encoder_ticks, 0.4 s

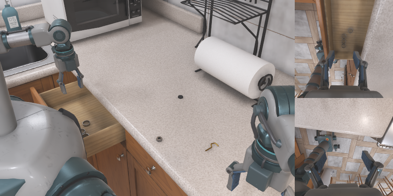R joints 10 107 20 132 -59 97 -134, 288 -349 1092, 0 0 -100, 0 -100 0, 96. L joints 105 89 -94 124 94 -96 -63, 348 414 965, 0 0 -100, 99 -16 0, 54. Torso joints 318. Base. Camera -76 -456 1573, 55 60 -59, 72 -69 -3
2164,3268,2273,3553,1372,3149,525,96,3241,3055,981,3463,3122,960,1327,54,318,0,0,2048

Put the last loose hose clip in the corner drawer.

done
